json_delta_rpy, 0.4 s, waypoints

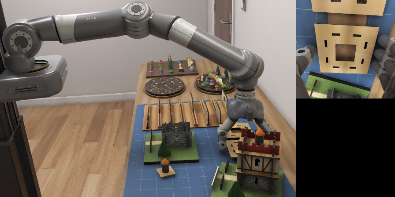R 751 -228 35, 1 0 -100, 99 -14 1, 117, tips 0 -71 177, 30 69 178, 0 69 179, -30 70 178. Base. Camera 357 -1173 624, 8 92 -37, 99 -12 -8

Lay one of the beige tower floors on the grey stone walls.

{"arm": {"position": {"x": 0.1, "y": -0.9, "z": -0.6}, "rotation": {"roll": 0.0, "pitch": -0.1, "yaw": 0.0}, "grip": 0.75, "thumb": {"thumb_x": 0.0, "thumb_y": 4.0, "thumb_z": -0.8}, "index": {"index_x": 0.0, "index_y": -4.2, "index_z": -0.3}, "middle": {"middle_x": 0.0, "middle_y": -4.4, "middle_z": -0.7}, "ring": {"ring_x": 0.0, "ring_y": -4.3, "ring_z": -0.4}}}
